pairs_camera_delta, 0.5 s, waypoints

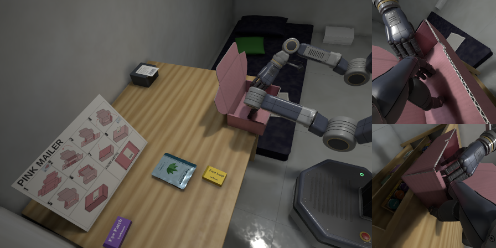R 361 -175 1148, -32 40 86, -47 72 -51, 11, tips 16 46 123, 21 72 125, 4 71 124, -13 70 121, -28 71 109. L 308 -58 1072, -5 55 83, -46 73 -51, 57, tips 14 -12 124, 20 -84 125, 4 -84 125, -13 -85 121, -27 -87 110. Base. Camera 1613, -14 -64 -76

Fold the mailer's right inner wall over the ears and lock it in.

R: position x=+0 y=+3 z=+3 rotation rx=-1.2 ry=-0.2 rz=+0.3 grip=-11 thumb thumb_x=+5 thumb_y=+33 thumb_z=-19 index index_x=+0 index_y=-17 index_z=-4 middle middle_x=+0 middle_y=-10 middle_z=-3 ring ring_x=+1 ring_y=-5 ring_z=-1 little little_x=+0 little_y=-2 little_z=+0 | L: position x=+2 y=+12 z=+9 rotation rx=-1.3 ry=+0.4 rz=-0.2 grip=+1 thumb thumb_x=+1 thumb_y=+2 thumb_z=+0 index index_x=+1 index_y=+2 index_z=+0 middle middle_x=+0 middle_y=+1 middle_z=+0 little little_x=+0 little_y=+0 little_z=+0 | base forward=+0 left=+0 turn_left=+0.0
